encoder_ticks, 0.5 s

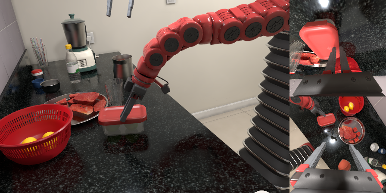R joints 69 31 -34 11 20 -37 141, 688 -235 380, 33 29 -90, 75 -66 6, 80. L joints 30 21 -24 4 -15 -19 -2, 781 56 82, 45 -18 -88, 29 95 -5, 11. Torso joints 861. Camera 917 691 462, -29 -85 -44, -93 35 -6
2835,2397,1658,2169,2277,1624,3652,80,2385,2291,1780,2091,1876,1828,2022,11,861

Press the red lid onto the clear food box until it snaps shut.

2835,2397,1658,2169,2277,1624,3652,80,2380,2286,1773,2093,1819,1828,2044,7,861
